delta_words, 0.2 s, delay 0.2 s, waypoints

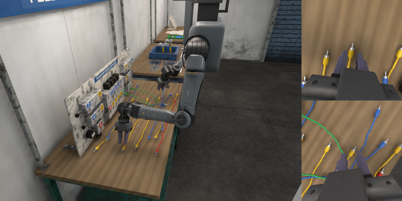R 69 757 1538, -21 88 42, 89 -1 46, 26. L -181 812 929, -7 93 -37, -98 0 21, 26. Base. Camera 871, -1 49 87, 100 2 0

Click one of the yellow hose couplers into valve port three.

R near 1 tipaway 0 L down 4 tipaway 0 B500500500
